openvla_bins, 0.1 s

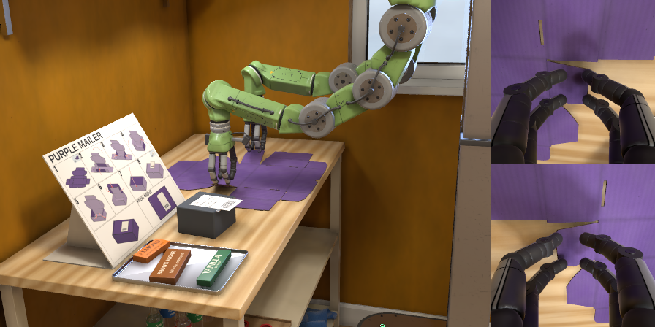R 35 -57 2144, 1 97 25, -32 24 -92, 19, tips 19 -20 148, 18 16 147, -18 16 147, -18 -16 147. L -65 41 1856, 6 93 37, -32 37 -88, 17, tips 19 17 147, 18 -15 146, -18 -16 147, -18 21 148. Base. Camera 656, -4 -95 -31

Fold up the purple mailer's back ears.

127 126 124 136 128 125 8 128 129 128 128 128 128 128 128 128 128 128 128 129 124 130 119 127 132 28 128 128 128 128 128 128 128 128 128 128 127 128 128 128 128
